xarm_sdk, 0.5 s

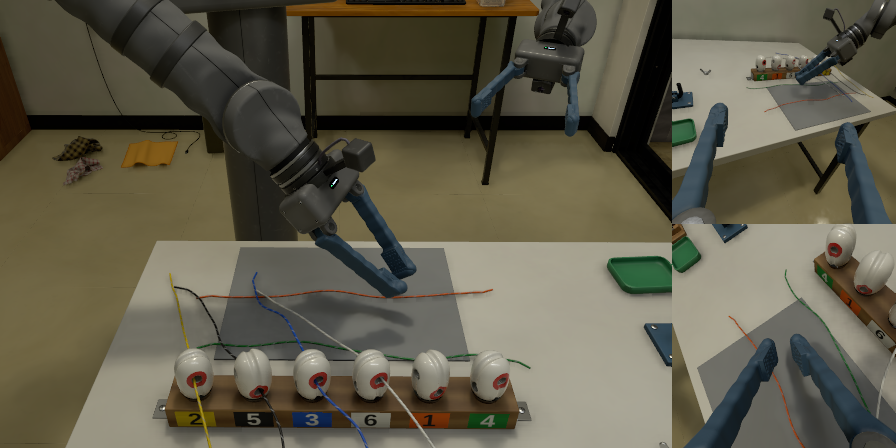R 638 64 70, 38 56 -74, 75 -66 -11, 16. L 444 334 161, 68 -68 -27, -71 -71 0, 124. Camera 1130 -154 520, -79 23 -57, 28 96 0
right.set_servo_cartesian([638.0, 64.0, 69.8, -171.7, -41.9, 43.0])
right.set_gripper_position(112)
left.set_servo_cartesian([444.2, 334.1, 160.9, -179.6, -74.2, -45.3])
left.set_gripper_position(850)

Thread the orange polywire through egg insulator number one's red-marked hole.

right.set_servo_cartesian([607.2, 107.1, 54.6, -167.5, -45.0, 60.2])
left.set_servo_cartesian([444.2, 334.3, 160.9, -179.5, -74.2, -45.4])
